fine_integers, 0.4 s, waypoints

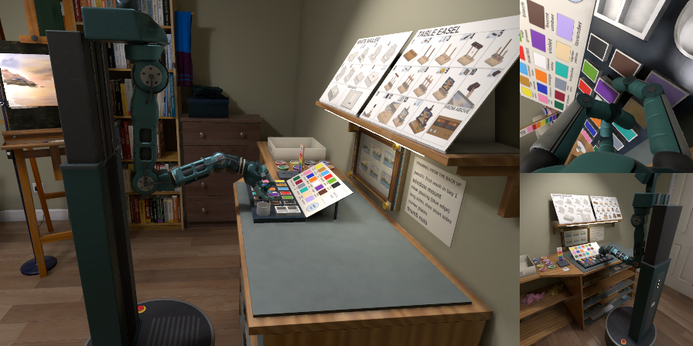R 497 63 876, 65 7 -75, -75 17 -64, 35, tips 0 30 106, 17 10 152, -24 14 153. Base. Camera 294 -1091 1361, 12 94 -32, 99 -12 3
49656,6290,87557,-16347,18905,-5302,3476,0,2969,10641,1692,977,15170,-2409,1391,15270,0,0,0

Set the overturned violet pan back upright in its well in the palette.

49598,6227,87024,-16605,19078,-5323,3020,0,2988,10663,1469,806,15113,-2100,1186,15166,0,0,0
